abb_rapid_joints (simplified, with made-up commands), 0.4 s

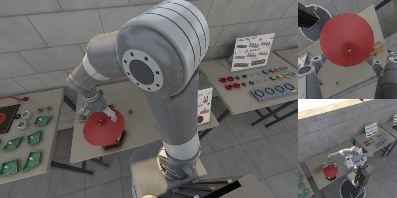R joints -36 10 2 121 -13 53 -28, 405 278 1071, 3 5 -100, 62 78 6, 122, tips 0 -76 177, 30 122 160, 0 69 178, -30 124 157. Torso joints 821. Base. Camera 8 133 1680, 55 -19 -81, -33 -95 0
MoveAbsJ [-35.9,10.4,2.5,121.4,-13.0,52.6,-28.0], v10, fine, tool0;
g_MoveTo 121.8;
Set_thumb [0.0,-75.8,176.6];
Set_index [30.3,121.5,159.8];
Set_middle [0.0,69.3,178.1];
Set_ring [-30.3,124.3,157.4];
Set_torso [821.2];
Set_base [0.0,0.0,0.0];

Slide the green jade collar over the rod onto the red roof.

MoveAbsJ [-31.0,14.8,-3.7,119.6,-10.0,50.4,-39.2], v300, fine, tool0;
g_MoveTo 93.4;
Set_thumb [0.0,-63.8,176.0];
Set_index [30.3,125.2,156.5];
Set_middle [0.0,50.2,178.0];
Set_ring [-30.3,124.8,157.2];
Set_base [0.0,0.1,0.0];
